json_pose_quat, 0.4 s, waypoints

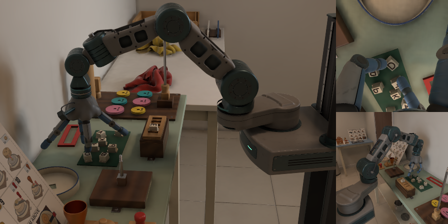R 676 19 913, 0 0 -100, 20 -98 0, 35, tips 0 -27 158, 124 0 138, 0 27 157, -124 0 138. Camera 588 1283 1577, -12 -90 -41, -99 14 -1
{"arm": {"position": [0.676, 0.019, 0.913], "rotation": [0.000, 0.995, 0.100, 0.000], "gripper": 0.035, "thumb": [0.000, -0.027, 0.158], "index": [0.124, 0.000, 0.138], "middle": [0.000, 0.027, 0.157], "ring": [-0.124, 0.000, 0.138]}}

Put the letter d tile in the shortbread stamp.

{"arm": {"position": [0.676, 0.019, 0.894], "rotation": [0.001, 0.995, 0.099, 0.001], "middle": [0.000, 0.027, 0.158]}}
